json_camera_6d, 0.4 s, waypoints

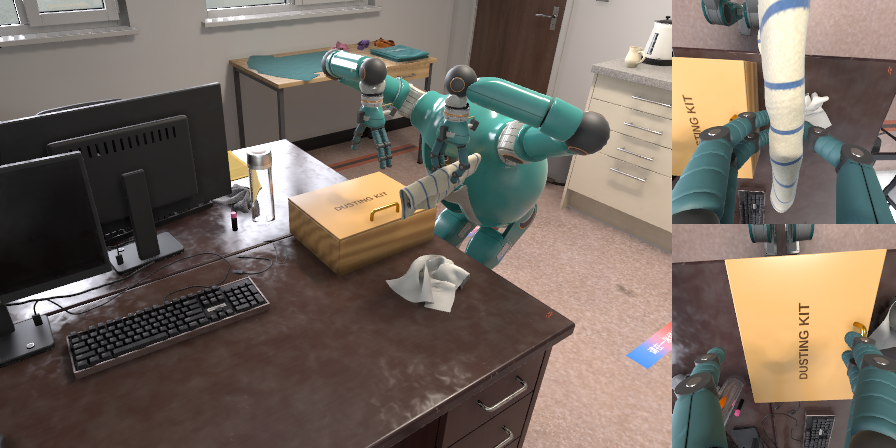R 97 -200 1467, -1 86 51, 55 43 -71, 126, tips 0 -75 145, 12 74 147, -12 74 147. L 282 -126 1290, -2 86 51, 55 43 -71, 23, tips 0 22 145, 12 -19 147, -12 -16 147. Base. Camera 810, 1 -86 -51
{"right": {"position": [0.097, -0.200, 1.467], "rotation": [0.832, -0.277, 0.480, 0.554, 0.428, -0.714], "gripper": 0.126, "thumb": [0.000, -0.075, 0.145], "index": [0.012, 0.074, 0.147], "middle": [-0.012, 0.074, 0.147]}, "left": {"position": [0.282, -0.126, 1.290], "rotation": [0.832, -0.269, 0.485, 0.555, 0.431, -0.712], "gripper": 0.023, "thumb": [0.000, 0.022, 0.145], "index": [0.012, -0.019, 0.147], "middle": [-0.012, -0.016, 0.147]}, "base": [0.000, 0.000, 0.000]}

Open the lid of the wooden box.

{"right": {"position": [0.096, -0.200, 1.468], "rotation": [0.832, -0.277, 0.480, 0.554, 0.427, -0.714], "gripper": 0.126, "thumb": [0.000, -0.074, 0.145], "index": [0.012, 0.073, 0.147], "middle": [-0.012, 0.073, 0.147]}, "left": {"position": [0.282, -0.126, 1.290], "rotation": [0.832, -0.269, 0.486, 0.555, 0.430, -0.712], "gripper": 0.008, "thumb": [0.000, 0.001, 0.137], "index": [0.012, -0.002, 0.140], "middle": [-0.012, 0.000, 0.140]}, "base": [0.000, 0.019, 0.000]}
